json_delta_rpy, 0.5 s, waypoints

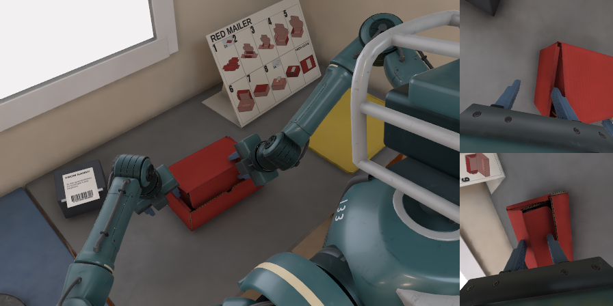R 476 -30 111, 67 1 -74, -74 -1 -67, 41. L 517 168 79, 23 -33 -92, -9 -95 31, 63. Base. Camera -74 416 836, 57 -44 -69, -61 -79 -1

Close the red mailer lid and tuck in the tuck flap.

{"right": {"position": {"x": 0.2, "y": -2.0, "z": -4.6}, "rotation": {"roll": -0.3, "pitch": 6.2, "yaw": -0.1}, "grip": 0.45}, "left": {"position": {"x": -0.6, "y": 2.2, "z": -4.4}, "rotation": {"roll": 1.2, "pitch": 0.4, "yaw": 0.1}, "grip": 0.56}, "base": {"forward": -0.1, "left": 0.0, "turn_left": 0.0}}
